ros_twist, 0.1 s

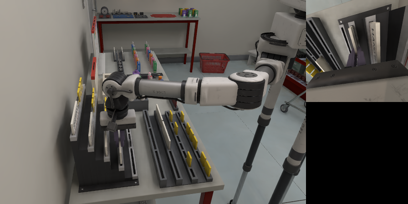R 794 256 115, 0 -1 -100, 98 22 0, 5. Base. Camera 661 870 656, 3 -86 -52, -100 -5 3

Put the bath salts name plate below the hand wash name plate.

twist: {linear: {x: -0.001, y: 0.000, z: -0.024}, angular: {x: 0.03, y: -0.08, z: 0.00}}
gripper: {position: 0.000}
cmd_vel: {linear: {x: 0.000, y: 0.000}, angular: {z: 0.00}}
